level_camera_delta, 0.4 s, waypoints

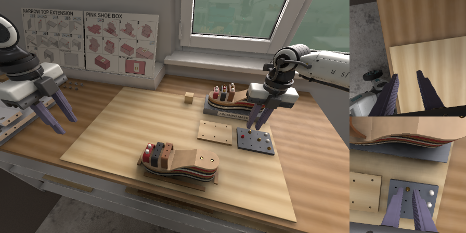R 302 417 377, 0 100 0, 97 0 -24, 21. L -333 330 304, 0 100 0, 24 0 97, 40. Base. Camera 481, 0 70 71, 100 0 0

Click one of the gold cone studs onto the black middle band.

R500529500 L500500500
